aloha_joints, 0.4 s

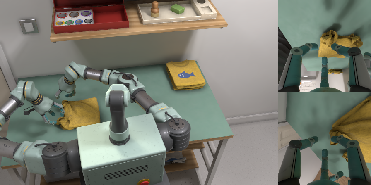R joints 83 -12 -84 49 -126 73 30, 632 208 890, 32 38 -87, -92 -12 -38, 41, tips 0 -28 146, 25 14 146, -25 14 146. L joints 69 58 -65 107 -115 98 50, 473 248 890, 4 -38 -92, 84 52 -18, 43, tips 0 29 147, 25 -15 147, -26 -15 147. Torso joints 314. Base. Camera -544 93 1993, 69 -19 -70, -26 -97 1
[1.199, 1.017, -1.140, 1.872, -2.005, 1.702, 0.867, 0.30, 0.000, 0.029, 0.147, 0.025, -0.015, 0.147, -0.026, -0.015, 0.147, 1.454, -0.213, -1.475, 0.848, -2.192, 1.266, 0.530, 0.29, 0.000, -0.028, 0.146, 0.025, 0.014, 0.146, -0.025, 0.014, 0.146, 0.314, 0.000, 0.000, 0.000]

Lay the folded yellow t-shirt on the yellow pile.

[1.220, 1.012, -1.154, 1.855, -2.004, 1.709, 0.779, 0.34, 0.000, 0.032, 0.147, 0.027, -0.016, 0.147, -0.028, -0.016, 0.147, 1.456, -0.152, -1.475, 0.951, -2.210, 1.288, 0.619, 0.34, 0.000, -0.032, 0.146, 0.028, 0.016, 0.146, -0.027, 0.016, 0.146, 0.314, 0.000, 0.000, 0.000]
